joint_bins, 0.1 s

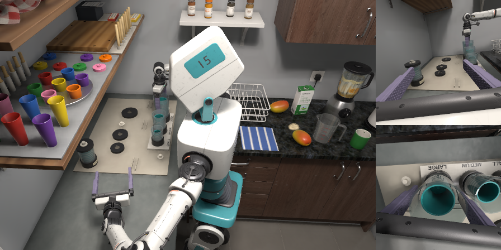R joints 87 73 -84 94 -91 94 -162, 443 -447 125, -1 0 -100, -5 100 0, 107. L joints 92 83 -131 118 -145 -39 -152, 423 172 188, 47 -88 0, -88 -47 0, 128. Torso joints 397. Base. Camera -104 815 1105, 22 -74 -64, -96 -29 1

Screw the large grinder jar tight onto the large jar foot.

128 128 128 128 128 128 128 188 128 128 128 128 128 128 128 255 128 128 128 128
